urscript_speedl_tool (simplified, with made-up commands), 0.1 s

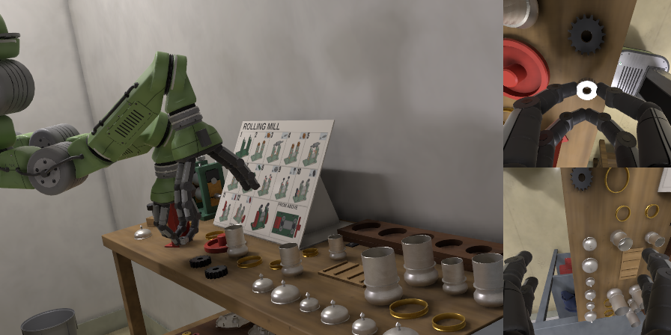R -108 246 1203, 20 98 -5, 85 -14 51, 126, tips 18 -74 147, 18 74 147, -18 74 147, -18 -74 147. L -239 369 1455, -6 99 8, -78 0 -62, 16, tips 19 15 145, 18 -17 146, -18 -6 145, -18 3 146. Base. Camera 430, -3 16 99, 98 17 0

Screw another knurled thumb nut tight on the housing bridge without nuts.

right: speedl(in_tool([0.000, 0.000, 0.000, 0.00, 0.00, 0.00]), a=5)
right: rq_move(0)
right: set_thumb([0.000, 0.000, 0.000])
right: set_index([0.000, 0.000, 0.000])
right: set_middle([0.000, 0.000, 0.000])
right: set_ring([0.000, 0.000, 0.000])
left: speedl(in_tool([0.000, 0.001, -0.011, 0.00, 0.00, 0.00]), a=5)
left: rq_move(252)
left: set_thumb([0.000, 0.000, 0.000])
left: set_index([0.000, 0.000, 0.000])
left: set_middle([0.000, 0.000, 0.000])
left: set_ring([0.000, 0.000, 0.000])
set_base([0.000, 0.000, 0.00])
